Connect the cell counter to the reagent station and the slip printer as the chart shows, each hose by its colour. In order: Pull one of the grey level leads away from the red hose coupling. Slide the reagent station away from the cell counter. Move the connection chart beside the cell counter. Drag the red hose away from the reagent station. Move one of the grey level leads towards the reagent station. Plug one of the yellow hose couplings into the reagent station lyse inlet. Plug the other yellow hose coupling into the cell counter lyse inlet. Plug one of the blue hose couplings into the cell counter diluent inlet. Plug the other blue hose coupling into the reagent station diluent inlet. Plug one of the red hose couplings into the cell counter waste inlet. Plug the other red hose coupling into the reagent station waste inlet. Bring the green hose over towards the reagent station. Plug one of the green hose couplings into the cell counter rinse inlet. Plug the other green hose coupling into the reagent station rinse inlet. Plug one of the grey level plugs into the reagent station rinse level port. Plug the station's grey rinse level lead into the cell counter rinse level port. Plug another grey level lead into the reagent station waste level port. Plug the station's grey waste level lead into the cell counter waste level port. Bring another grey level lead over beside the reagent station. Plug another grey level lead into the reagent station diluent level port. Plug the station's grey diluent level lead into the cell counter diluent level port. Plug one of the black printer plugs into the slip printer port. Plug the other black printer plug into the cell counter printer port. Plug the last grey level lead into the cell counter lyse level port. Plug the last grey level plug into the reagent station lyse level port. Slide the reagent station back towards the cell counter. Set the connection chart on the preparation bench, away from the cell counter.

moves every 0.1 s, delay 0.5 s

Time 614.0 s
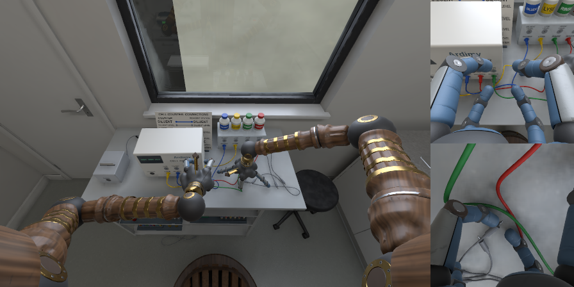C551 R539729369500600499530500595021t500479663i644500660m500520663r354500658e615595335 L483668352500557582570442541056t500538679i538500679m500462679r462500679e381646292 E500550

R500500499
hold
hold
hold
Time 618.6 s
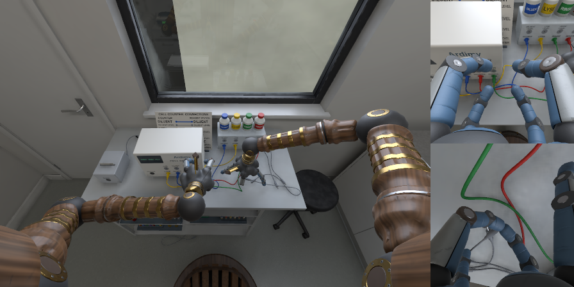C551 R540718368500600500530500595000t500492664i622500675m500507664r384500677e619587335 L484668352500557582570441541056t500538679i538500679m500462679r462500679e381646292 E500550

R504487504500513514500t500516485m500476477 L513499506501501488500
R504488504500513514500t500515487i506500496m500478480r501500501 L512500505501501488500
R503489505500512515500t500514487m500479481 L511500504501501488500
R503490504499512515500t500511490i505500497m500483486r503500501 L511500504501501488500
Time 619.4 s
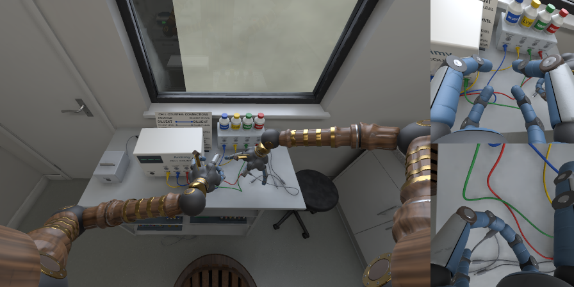C551 R541702371471596506555511583000t500492664i623500675m500507664r384500677e642588316 L496669358519552583548421539056t500538679i538500679m500462679r462500679e381650285 E500550

R504491504496510515500e509527471 L510500504501501488500
R503492504496510515500t500510491m500485487e506530472 L510500504501501488500
R503492505495510516500i506500496r499500500e503531473 L510500504500501488500
R503492505494509516500e500533473 L509500504500502488500
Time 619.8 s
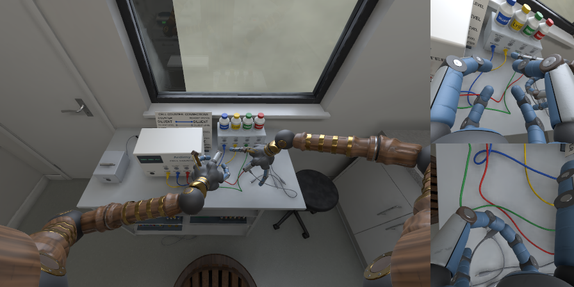C551 R542698373455589510564525573000t500492664i625500674m500507664r386500677e648592307 L501669360527548584535414537056t500538679i538500679m500462679r462500679e380651282 E500550

R503492505494509515500t500512490m500482485e496534475 L509500504500502488500
R503493505494508515500m500483485r501500500e494533477 L510501504500502488500
R503493505494508516500t500510491m500485487e491532480 L510500504500501489500
R502493505493507516500t500511490m500483486 L510501504500502489500
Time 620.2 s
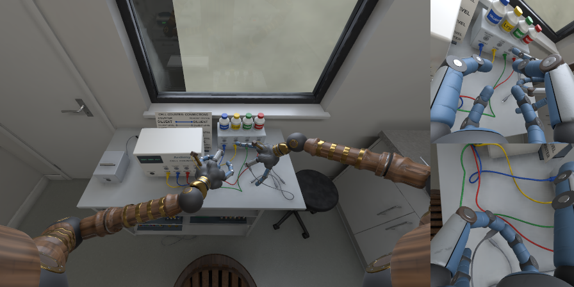C551 R543694376436575514567546559000t500492664i622500675m500507664r386500678e653606291 L507669363537541583518409537056t500538679i538500679m500462679r462500679e381654277 E500550

R502492505493507515500t500510491m500485487 L511501504500502488500
R503492506492507515500r499500500 L510501505499502488500e509510487
R502492506492505516500t500511490m500483486 L511501504499502488500e511511487
R502492506492505516500 L511501505500502488500
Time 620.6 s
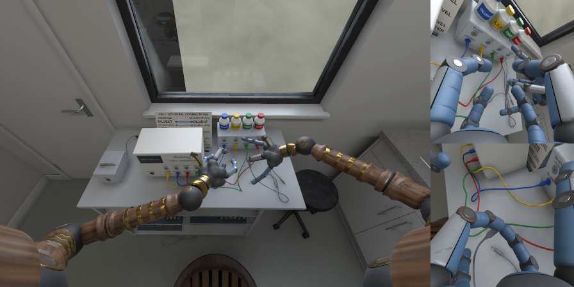C551 R545691379423562516561564546000t500492664i623500675m500507664r385500678e652616283 L511669365545535582504407537056t500538679i538500679m500462679r462500679e381656273 E500550

R502492506492505516500i506500496 L512502505500502488500
R501491507491504516500t500513488m500481483 L512502505499502489500
R500490508491503516500t500511490m500483486r501500500 L514502505499503489500
R498491508491502516500 L514504506499503489500
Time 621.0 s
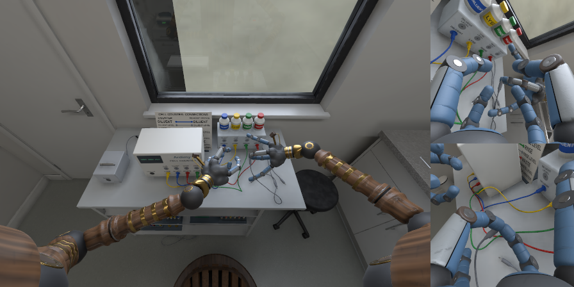C551 R546687382411542519546583530000t500492664i623500675m500507664r385500677e646631275 L517669368553526581487409538056t500538679i538500679m500462679r462500679e386661267 E500550

R495491508491502516500t500513488m500481483 L512509506499502489500
R490491509492501515500t500515487m500478480r499500499 L510512504500502491500
R484494507495501510500t500516485m500476477e477517508 L506512501500501495500
R479498504498500504500t500518483m500473474e481514506 L501511499
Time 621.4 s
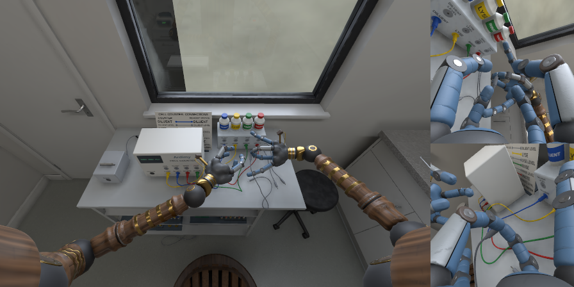C551 R547682385405522520526595515000t500492664i624500674m500507664r385500678e639640274 L523670371559517579472413540056t500538679i538500679m500462679r462500679e392665263 E500550

R485500502m500474475 L498506499
R494499500500501500500t500514487i503500498m500479481r503500502 L498502499
Rt500510491m500484487r504500502
Ri504500498m500485487r502500501
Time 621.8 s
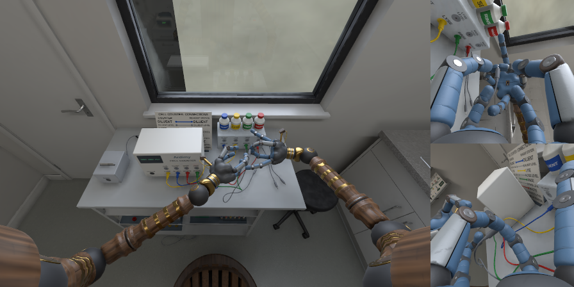C551 R544678390402503521504600502000t500492664i624500674m500507664r385500677e630647276 L529674373564509577461418542056t500538679i538500679m500462679r462500679e401670257 E500550

Ri505500497
Rr498500499
hold
hold
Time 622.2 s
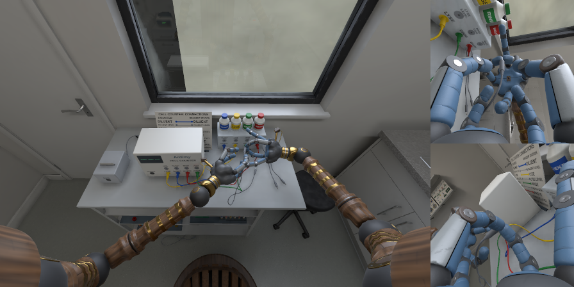C551 R540678391402501521502600501000t500492664i624500674m500507664r386500678e628649276 L529677373564509577461418542056t500538679i538500679m500462679r462500679e402671255 E500550

L503501505t500496500i496500500m500504500r505500500
L508502512500499500500t500495500i495500500m500505500r506500500
L511502514t500495500i495500500m500505500r506500500
L512501513500499500500t500495500i495500500m500505500r505500499e522506505
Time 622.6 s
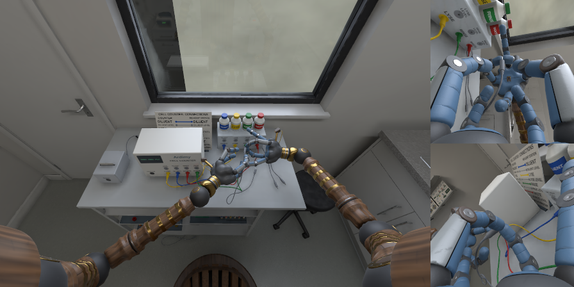C551 R540678391402501521502600501000t500492664i628500672m500507664r386500678e628649276 L529677373564509577461418542056t500538679i538500679m500462679r462500679e401670256 E500550

L512500511t500497498i495500498m500505498r506500497e522505504
L512499508t500488494i482500492m500518492r519500491e518504506
L507500504t500497499i496500498m500504498r504500498e510502505
Lt500489496i485500493m500515493r515500493e504501502
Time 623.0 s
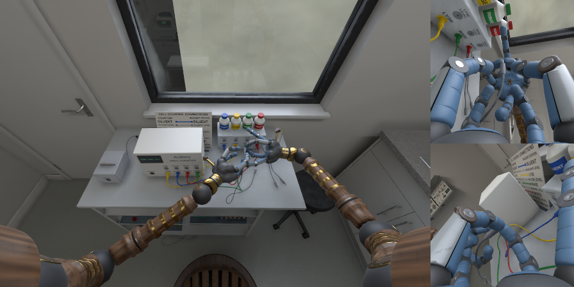C551 R540678391402502521502600501000t500492664i628500672m500507664r386500678e628649277 L532677377563509577461418542049t500534679i534500679m500465679r466500679e404671258 E500550

Lt500484491i477500486m500523486r522500487
L498499498t500502501i503500502m500497502r497500502
Lt500512506i516500508m500484508r484500508
Li515499508m500484509r485499508
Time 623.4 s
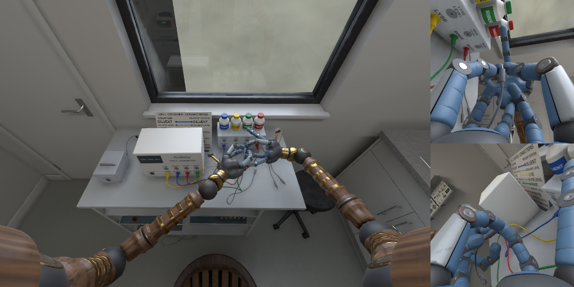C551 R539678391402501521502600501000t500492664i628500672m500507664r386500678e628649276 L537678382563509577460418542026t500524675i521500674m500478674r480500674e413673260 E500550

Lt500502502i502500502m500498502r498499502
Lt500493497i490500496m500510496r510500496
Lt500496501i498500501m500502501r502500501
Lt500498501i499500502m500501502r501500502
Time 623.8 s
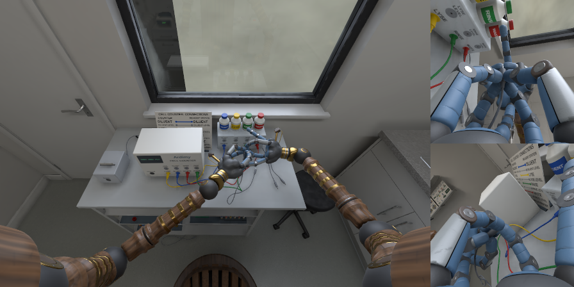C551 R540678391402502522502600501000t500492664i628500672m500507664r386500678e628649276 L537678382562509578460418541023t500523675i520500674m500480674r480501674e413673260 E500550

Lt500500502m500499503r499500503
Lt500496500i497500501m500503501r503500501
Li496500500m500505500r505500500
Lt500496500i495500500m500505500r505500500
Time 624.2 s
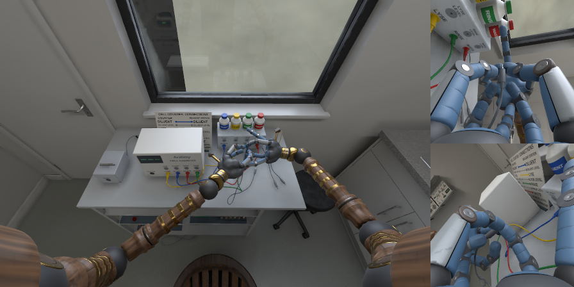C551 R540678391402501521502600501000t500492664i628500672m500507664r386500678e628649276 L537678382563509578460418541024t500523677i521500676m500479676r480500676e413673260 E500550

Lt500496500i495500500m500505500r505500500
Lt500496500i495500500m500505500r505500500
Lt500496500i495500500m500505500r505500500
Lt500496501i494500500m500506500r506500500
Lt500501500i500500499m500506499r506500499
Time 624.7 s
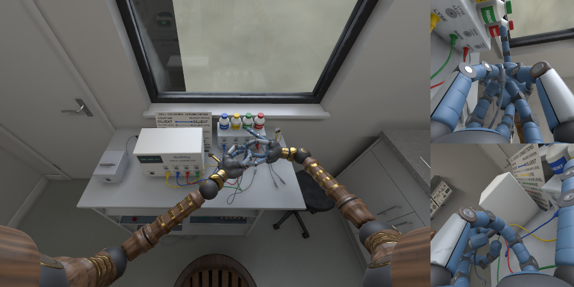C551 R540678391402501521502600501000t500492664i628500672m500507664r386500678e628649276 L537678382563509578460418541021t500521678i520500679m500480679r480500679e413673260 E500550

Lt500499500i497500499m500502499r502500499
Ri501500499r499500499 Lt500494496i490500495m500508495r509500495
Lt500490496i485500493m500513493r513500493
hold
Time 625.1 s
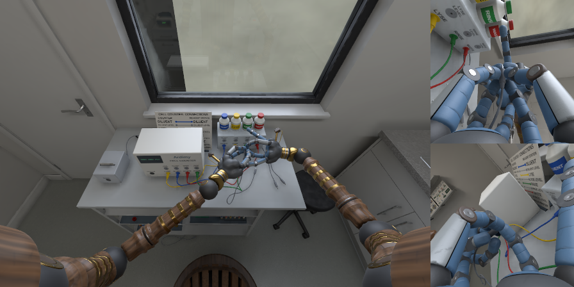C551 R540678391402501521502600501000t500492664i628500672m500507664r386500678e628649276 L537678382562509578460418541012t500517679i516500680m500485679r485500679e413673260 E500550

Ri498500501r499500500 Lt500491496m500512494
Ri496500502
hold
Ri496500502
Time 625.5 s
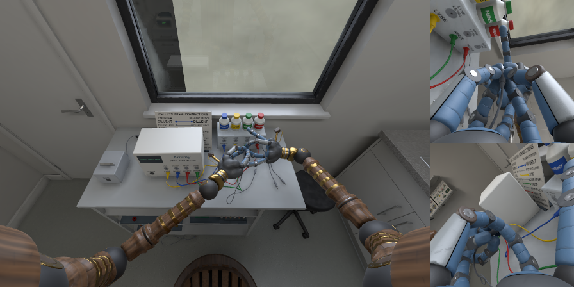C551 R540678391402501521502600501000t500492664i628500672m500507664r386500677e628649276 L537678382562509578460418541009t500516679i515500680m500487679r487500679e413673260 E500550

Ri496500502
Rt500508493m500488490
Rt500503498i499500500m500495497
Rt500499500i502500499m500501500
hold
Rt500498500m500503500
Rt500497500m500503500
Rt500494500i503500498m500507500r496500498
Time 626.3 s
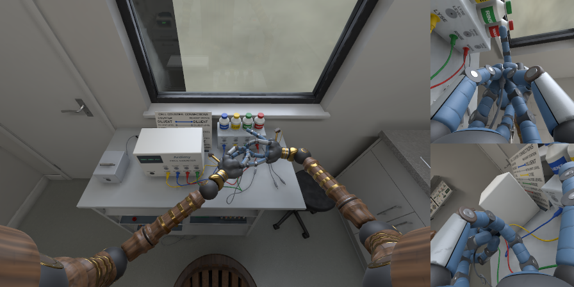C551 R540678391402502522502600501000t500492664i621500675m500507664r385500677e628649276 L537678382562509578460418541008t500515679i515500680m500488679r488500680e413673260 E500550

R499499500t500492499i512500492m500510499r484500492
Rt500495499i515500490m500508499r479500489
Ri516500489m500504499r480500488
Ri511500491r486500490
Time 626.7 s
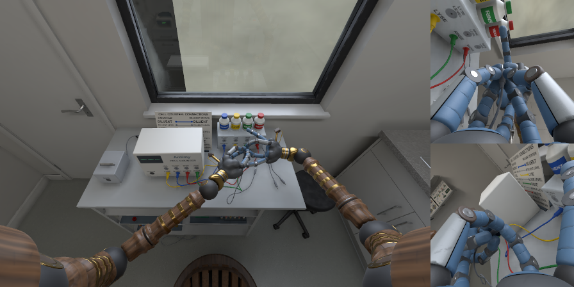C551 R540678391402501521502600501000t500490664i624500673m500509664r385500677e628649276 L537678382562509578460418541008t500515679i515500680m500488679r488500679e413673260 E500550

R499499499i507500494m500499500r491500493
R500499501i504500496r494500495
R502499504r496500496
R505499506
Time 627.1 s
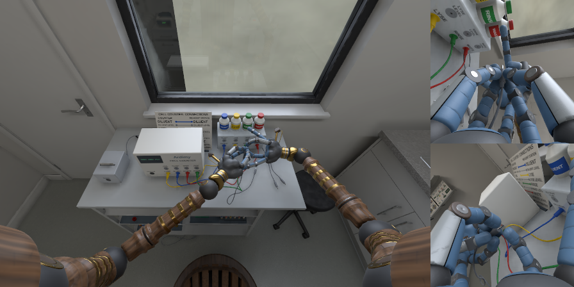C551 R540678391402501521502600501014t500484663i638500664m500517663r365500667e628649277 L537678382563509578460418541008t500515679i515500680m500488679r488500679e413673260 E500550

R513499502i501500499r497500497
R522498497500500499500r497500497 L499498499
R533495496501499494500r497500497e519483499 L501492501502498506500
R540491498501499487500r497500497e530471501 L502486503503496513500
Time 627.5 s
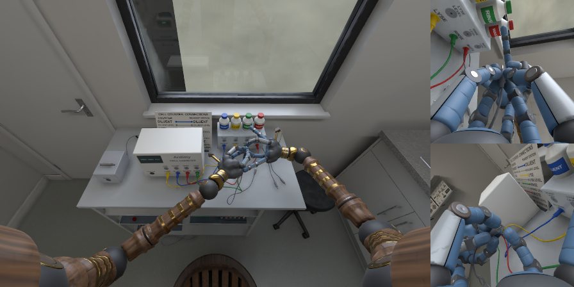C551 R540678392402501521502600501013t500484663i645500658m500516663r357500660e628649278 L537678382563509578460418541008t500515679i515500680m500488679r488500679e413673260 E500550

R540487503501499483500r497500497e533464505 L503484504503495516500
R535486507502499482500r497500497e530461510 L503486505503495516500e503493530
R528485511502498482500 L504490507503496517500e507493529
R523483514501498482500r497500497 L505495509503496517500e513494527
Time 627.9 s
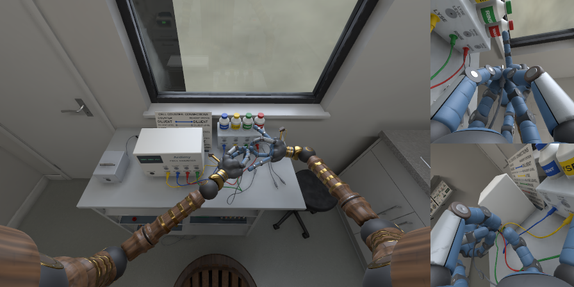C551 R550678392402505521505600502013t500484663i646500658m500516663r359500662e632645277 L538677383561510578463416540008t500515679i515499680m500488679r488500679e413673262 E500550

R517482517501497482500r493500494 L505499508503496517500t500491495i485501492m500513492r513500492e516495525
R514482520501497482500 L504501508503496517500t500490494i483501491m500515491r515500491
R508482521501497482500 L504502508503496517500t500489494i482500490m500516491r516500491
R504481522501497482500 L505503507503496517500t500490494i484500491m500513492r514500492
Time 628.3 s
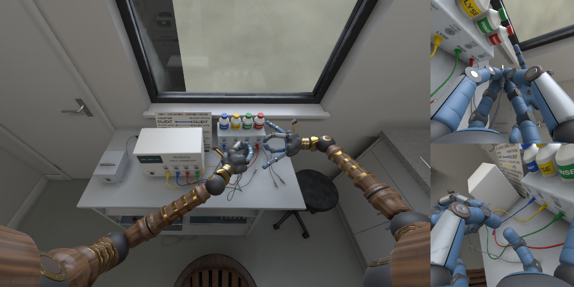C551 R566673396406529520531595504013t500484663i646500657m500516663r361500663e645629280 L539672386552521583483408534008t500515679i515499680m500488679r488500679e413670274 E500550

R500482523501497482500r499500499 L504504506502497517500t500489494i483500490m500515491r515500491
R498483523501496482500e493455536 L504505506502497517500i482501490r516500491
R496484523500496482500e487456539 L504505507502497517500t500492496i487501493m500511494r511500494
R495484524500496483500e482458539 L505505507502497517500i486501492m500512493r512500493
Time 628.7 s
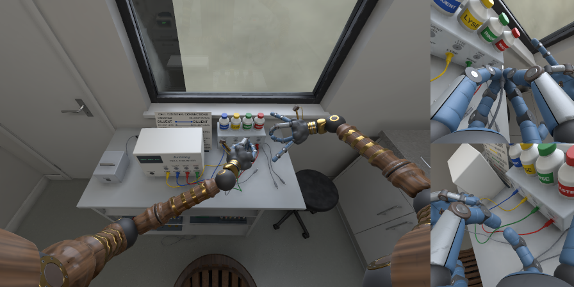C551 R573667404417553516555583508013t500484663i646500657m500516663r355500659e651610291 L541673390540530587506405530007t500515679i515500680m500488679r488500679e419667285 E500550

R491485524500496483500 L504505507501497518500t500491495
R489487523500495482500 L504506506501497518500t500492496i486500493m500511494
R486488523499495482500 L504506507501497517500t500491495i485500492m500512493r513499493
R482490523499495482500 L505508507501497517500i486500492r512499493
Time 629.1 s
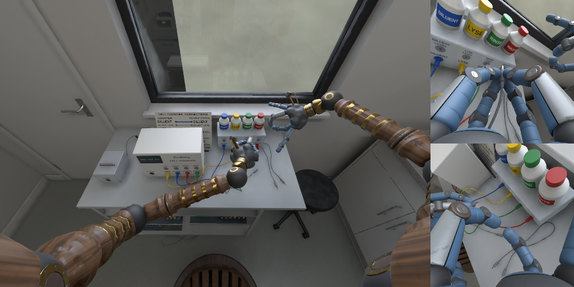C551 R573660415433573512574566512013t500484663i646500657m500516663r354500658e648590306 L543675393527536589529409528007t500515679i515499680m500488679r488500679e426663296 E500550

R478494522499495483500 L505509508500497517500
R474498521498494483500 L506512508500497517500
R471502520498494482500e440485538 L507520511500498513500t500490495i484501491m500513492r514500492
R468506519498494482500e433491537 L508532514500499507500t500489494i483501490m500515491r515500491
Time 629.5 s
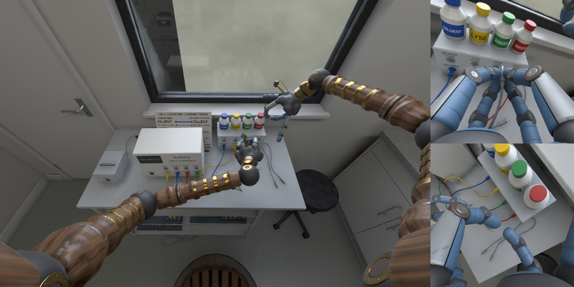C551 R570655425453588507587545518013t500484663i646500657m500516663r354500658e637574322 L545679397513540591552419528007t500515679i515499680m500488679r488501679e435657306 E500550

R467513517498494483500e429503533 L505540516500500503500i482501490r516500491e513497502
R469521515497495484500e426514528 L503543516e519499498
R480524509498497489500 L501535514
R492523501 L500525510
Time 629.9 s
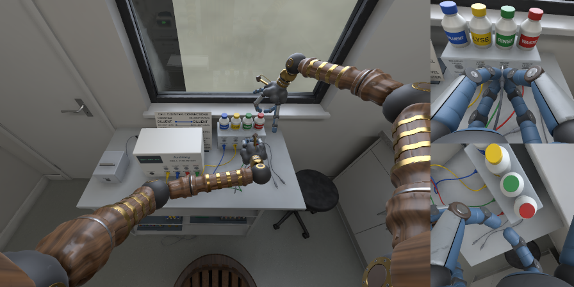C551 R560655435476597502594523525013t500484663i646500657m500516663r354500658e615566338 L548685402499541591568434531007t500515679i515499680m500488679r488500679e446651313 E500550

R501515496 L500512506
R502505496 L500503501
Lt500490494i485501491m500513492r514499492
Lt500492496i487501493m500511494r512499494
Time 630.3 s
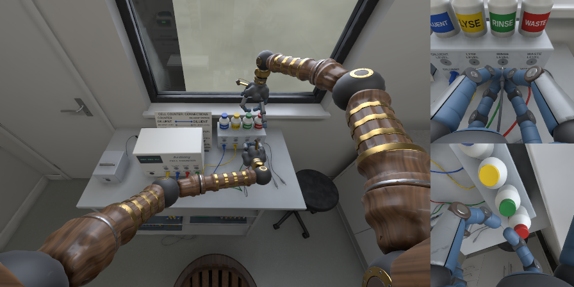C551 R549663442497600496595504531013t500484663i646500657m500516663r354500658e589568348 L550703408497541591570436531007t500515679i515499680m500488679r488501679e456650312 E500550

hold
hold
R498499498 Lr512500493
L499498500
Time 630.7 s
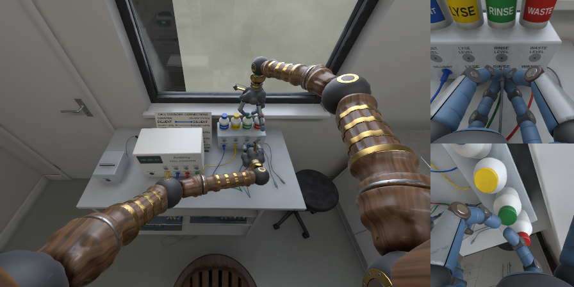C551 R549667441498600497595503531013t500484663i646500657m500516663r354500658e588571349 L550706411498541591570436531007t500515679i515499680m500488679r488501679e456650312 E500550

hold
hold
hold
hold
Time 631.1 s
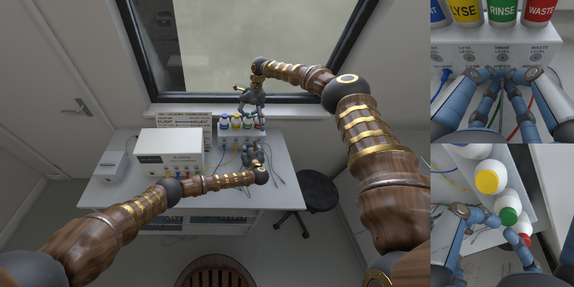C551 R549667441498600497595503531013t500484663i646500657m500516663r354500658e589571349 L550706411498541591570436531007t500515679i515499680m500488679r488500679e456650312 E500550

hold
R499505498501499500500t500503500m500497500 L499499504503499500500
R499510498t500505497i498500502m500494496r502500501 L500499510505498500500
R499510498t500502500i501500500m500498500r500500499 L500499509
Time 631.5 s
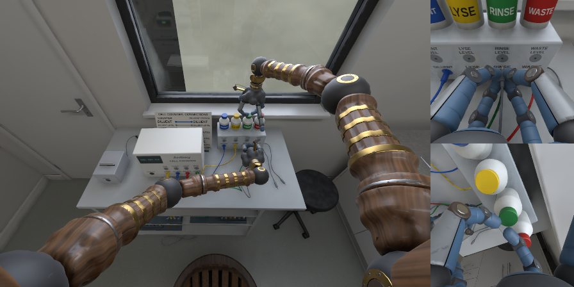C551 R549667441498600497595503531013t500484663i646500657m500516663r354500658e589571349 L550706411498541591570436531007t500515679i515499680m500488679r488500679e456650312 E500550

R499507499501500499500r499500499 L499499505501500500500
R499509498t500499501i501500500m500502502r498500499 L499501503
R499512498t500502499i495500504m501496498r502500502 L499502504
R499515498t500506497i493500506m500490494r507500506 L499502506
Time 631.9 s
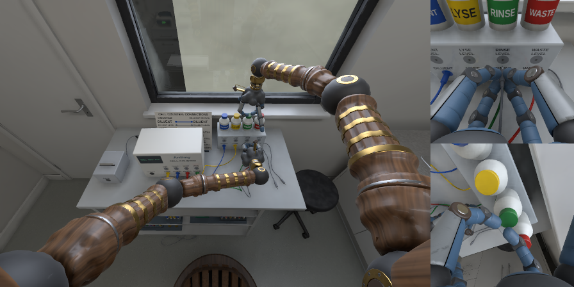C551 R549670441498600497595503532008t500486662i645500658m500514662r355500658e589572349 L550706413497538593570435529007t500515679i515499680m500488679r488500679e459649313 E500550

R500516498t500510495i491500508m500486490r507500506 L499500505
R502514499t500510495i494500505m500485489r508500506 L499499503i487501493m502510495
Ri495500504m500486490r508500506
Ri494500504m500487491r508500506
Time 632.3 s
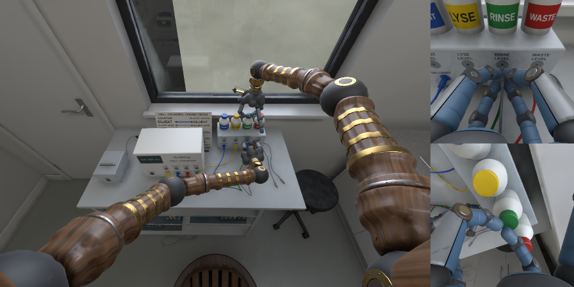C551 R549671442499600499595502532001t500489659i645500658m500510658r354500657e588573350 L550707416497537593570434529007t500515679i515499680m500488679r488500679e460648315 E500550

Rt500508497r508500505 Lt500491495i486502493r511502494
Ri497500502r508500505 Li487502493m502509495r510503495
Ri495500503r508500505
Rr508500505 Lt500490494i485502492m502510494r511503494
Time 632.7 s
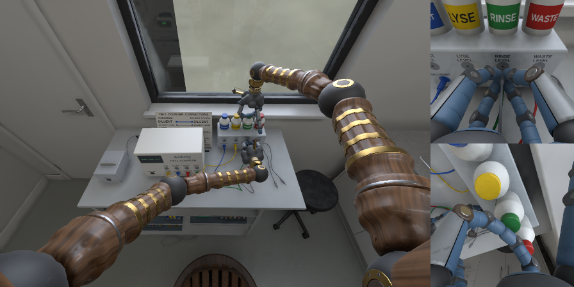C551 R549672443498600499595502532000t500492655i635500667m500506655r363500665e588574350 L550707418497537593570434529006t500515679i515499680m499489678r489499678e461648316 E500550

Rr509500505 L500500500t500488493i483502490m502512493r513503492
Ri497500502 L500500497i482503490m502513492r514503491
Ri497500502r505500502 L500500495502500500500t500490495i486503492m502508495r510503494
Rr504500502 L500501495506500500500t500491495i487503493r509503495
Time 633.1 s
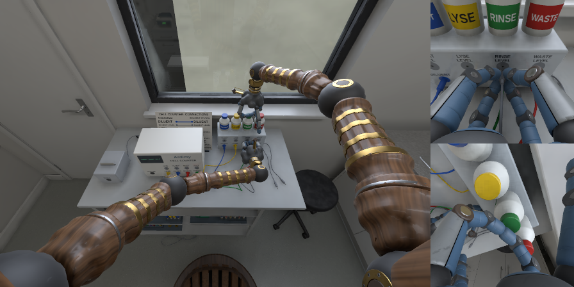C551 R549672443498600499595502532000t500492655i629500671m500506655r373500671e588574350 L550706418497537593570434529006t500516680i515499680m500490678r489499679e461648316 E500550

Ri499500500 L500501496510500500500m503507496
Ri501500499r502500501 L500501497511500500500t500490495
Ri500500499 L500501498512500500500
Ri498500501 L500502498512500500500
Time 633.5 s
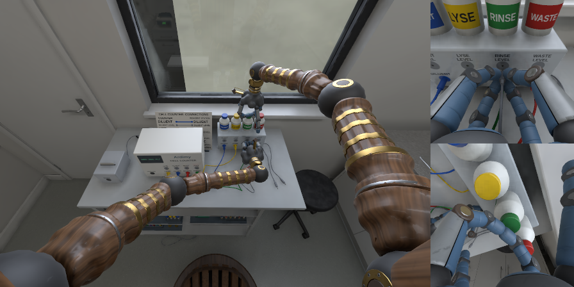C551 R549672443498600499595502532000t500492655i625500673m500506655r381500676e588574350 L550706417497536593570434528006t500516679i515499680m500490678r490499678e461648315 E500550

Ri496500502 L500502498511500500500
Ri495500502 L499502498511499501500
L500501499509499501500
Ri497500501 L500500501505500500500t500489494i486503492m503507496r509504495
